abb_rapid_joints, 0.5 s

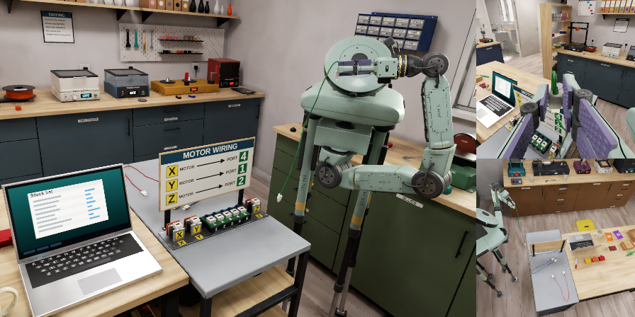R joints -64 102 8 95 30 81 -2, 410 -23 576, 8 -98 -17, -100 -8 0, 17. Torso joints 619. Base. Camera 1566 94 704, -87 -33 -38, -39 92 9
MoveAbsJ [-64.4,102.4,7.9,95.4,29.5,80.5,-2.0], vmax, fine, tool0;
g_MoveTo 17.1;
Set_torso [618.7];
Set_base [0.0,0.0,0.0];

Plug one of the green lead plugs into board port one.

MoveAbsJ [-64.4,102.4,7.9,95.5,29.5,80.5,-2.0], vmax, fine, tool0;
g_MoveTo 0.4;
Set_base [37.8,79.1,2.2];
